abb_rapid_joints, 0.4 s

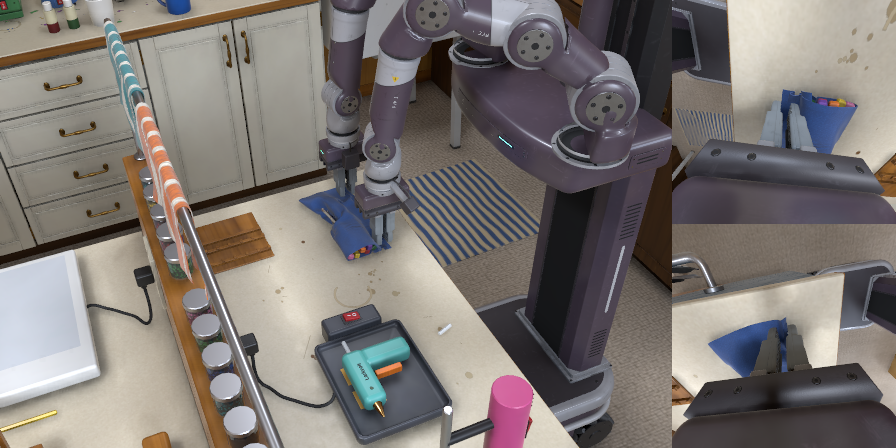R joints -5 34 37 100 -1 8 -86, 384 -160 813, 0 0 -100, -100 -2 0, 13. L joints -29 50 12 108 0 10 -60, 376 15 814, 0 0 -100, 100 2 0, 12. Torso joints 726. Base. Camera 823 1033 1780, -25 -72 -64, -93 36 -4
T_ROB_R: MoveAbsJ [-5.1,33.8,37.4,100.4,-0.6,8.5,-85.7], vmax, fine, tool0;
T_ROB_R: g_MoveTo 13.4;
T_ROB_L: MoveAbsJ [-28.9,49.7,11.7,108.4,0.0,10.1,-60.2], vmax, fine, tool0;
T_ROB_L: g_MoveTo 11.9;
Set_torso [726.1];
Set_base [0.0,0.0,0.0];

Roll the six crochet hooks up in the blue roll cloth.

T_ROB_R: MoveAbsJ [-5.1,34.3,37.1,99.8,-0.4,9.0,-85.9], vmax, fine, tool0;
T_ROB_R: g_MoveTo 7.2;
T_ROB_L: MoveAbsJ [-28.8,50.1,11.6,107.9,-0.1,10.3,-60.2], vmax, fine, tool0;
T_ROB_L: g_MoveTo 6.8;
Set_base [0.0,0.1,0.0];
